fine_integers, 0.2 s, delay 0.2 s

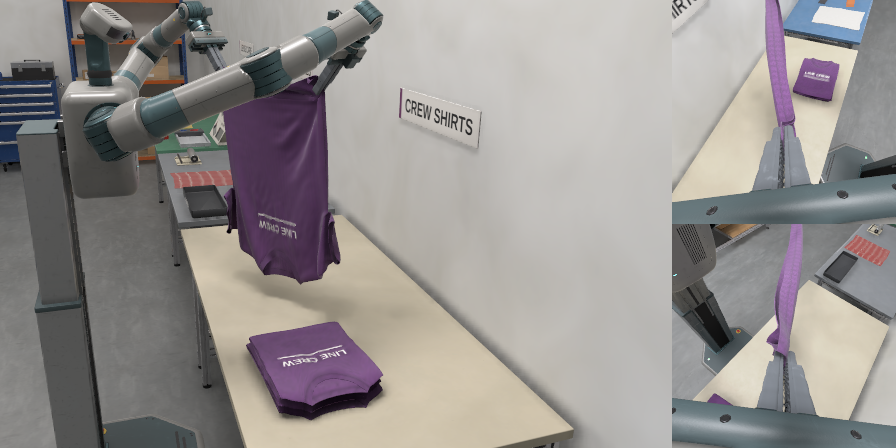R 646 -143 1524, -32 56 -77, 87 50 0, 4. L 436 217 1525, 32 -56 -76, -87 -50 0, 3. Base. Camera 111 -1885 1750, 30 89 -33, 95 -32 1
64558,-14307,152354,-12481,-21645,-4571,353,43602,21694,152473,23080,-13311,8389,310,0,0,0

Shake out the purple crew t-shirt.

62223,-15367,153461,-12492,-21664,-4554,476,41466,20236,153602,23089,-13322,8367,457,-12,13,4
